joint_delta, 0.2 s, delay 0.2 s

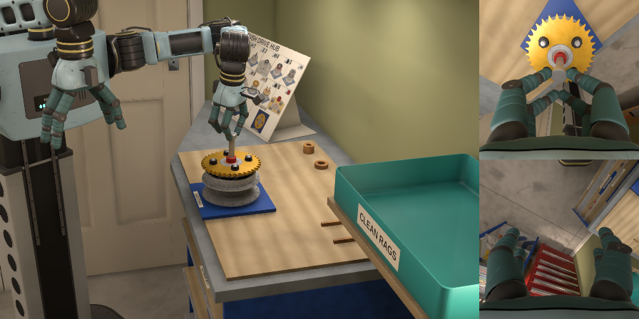R joints 132 17 -126 49 -47 102 114, 560 -192 372, 0 0 -100, 0 100 0, 112, tips 19 -66 131, 19 66 131, -19 66 131, -19 -66 131. L joints 100 62 -89 106 -77 104 -31, 429 276 201, -13 0 -99, 24 -97 -3, 18, tips 19 17 130, 19 -17 130, -19 -6 127, -19 6 127. Torso joints 717. Base. Camera 1507 -717 785, -66 63 -41, 69 72 0

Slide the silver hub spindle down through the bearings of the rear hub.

L498512501514499498502485t500491497i500516494m500504498r500496498 B500500500
